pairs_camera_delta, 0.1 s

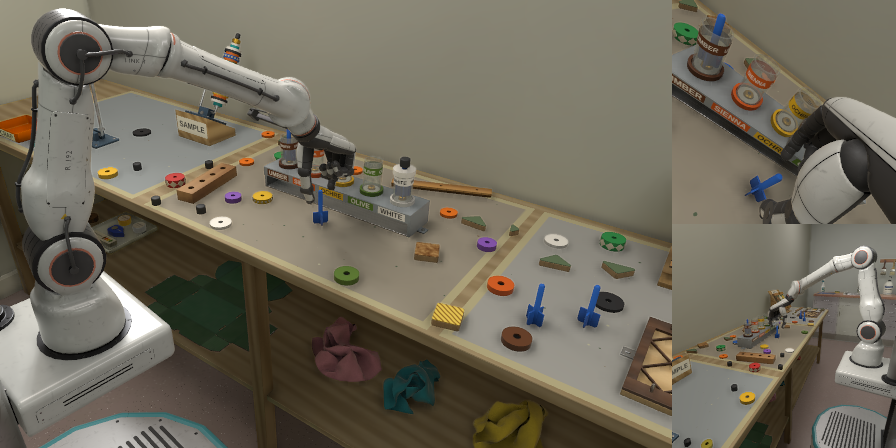R -37 -84 1386, -1 86 50, 59 -40 70, 39, tips 21 25 177, 21 109 178, 9 62 106, -14 57 94, -30 55 85. Base. Camera 1518, 1 -86 -50

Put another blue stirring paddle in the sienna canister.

position x=+1 y=+0 z=+0 grip=-13 thumb thumb_x=+0 thumb_y=+10 thumb_z=+0 index index_x=+0 index_y=-11 index_z=+0 middle middle_x=-1 middle_y=+0 middle_z=+0 ring ring_x=+0 ring_y=+0 ring_z=+0 little little_x=+1 little_y=+0 little_z=+0 | base forward=+0 left=+0 turn_left=+0.0
